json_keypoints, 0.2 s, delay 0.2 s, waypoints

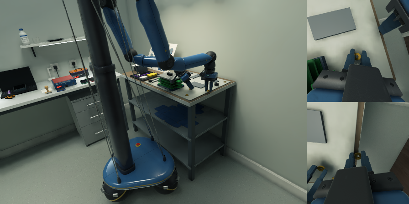R 485 -293 814, 0 0 -100, 30 -96 0, 20. L 428 -182 821, 46 -24 -85, -45 -89 0, 20. Base. Camera -429 -992 1296, 49 76 -44, 81 -58 -10
{"right": {"points": [485.0, -293.6, 934.0, 479.4, -274.2, 814.0, 491.3, -312.7, 814.0]}, "left": {"points": [372.6, -154.1, 923.7, 419.2, -200.4, 821.3, 437.3, -164.2, 821.1]}, "base": [0.0, 0.0, 0.000]}

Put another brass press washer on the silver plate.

{"right": {"points": [475.6, -237.7, 964.0, 473.0, -228.1, 843.9, 479.0, -247.2, 844.0]}, "left": {"points": [357.5, -106.1, 1003.6, 408.6, -143.7, 901.2, 417.7, -125.6, 901.1]}, "base": [-0.5, 0.5, 0.000]}
